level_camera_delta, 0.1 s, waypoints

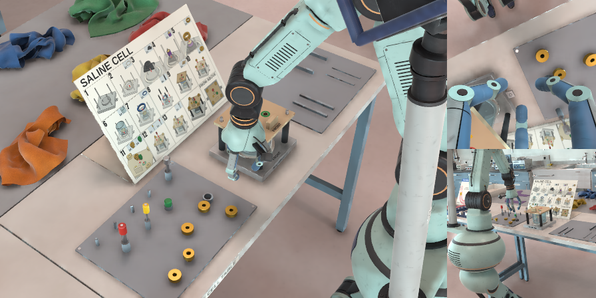R 36 981 936, -2 100 5, -100 -2 -3, 44, tips 0 -30 146, 26 15 147, -26 15 146. Base. Camera 1100, 0 70 71, 100 1 0

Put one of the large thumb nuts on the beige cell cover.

R479547461495495499501t500500500i500500500m499500500 B500500500
